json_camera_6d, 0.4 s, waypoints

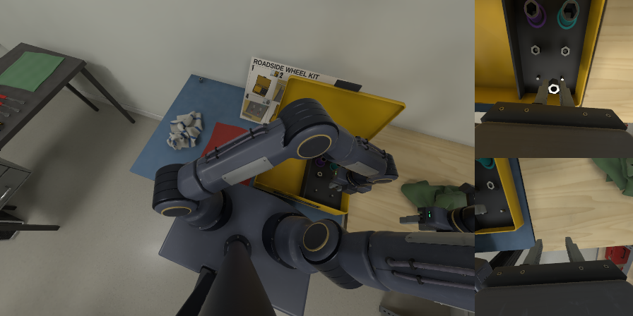R 559 209 534, 0 40 92, 94 31 -14, 46. L 392 115 673, 0 39 92, 92 36 -15, 20. Base. Head 21 67. Camera 786, 0 -39 -92
{"right": {"position": [0.559, 0.209, 0.534], "rotation": [0.342, -0.863, 0.371, 0.940, 0.314, -0.136], "gripper": 0.046}, "left": {"position": [0.392, 0.115, 0.673], "rotation": [0.385, -0.850, 0.360, 0.923, 0.356, -0.146], "gripper": 0.020}, "base": [0.000, 0.000, 0.000], "head": [0.359, 1.168]}

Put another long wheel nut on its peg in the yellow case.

{"right": {"position": [0.558, 0.208, 0.534], "rotation": [0.353, -0.861, 0.367, 0.936, 0.324, -0.140], "gripper": 0.046}, "left": {"position": [0.417, 0.132, 0.668], "rotation": [0.327, -0.871, 0.367, 0.945, 0.300, -0.131], "gripper": 0.000}, "base": [0.000, 0.000, 0.000], "head": [0.359, 1.167]}
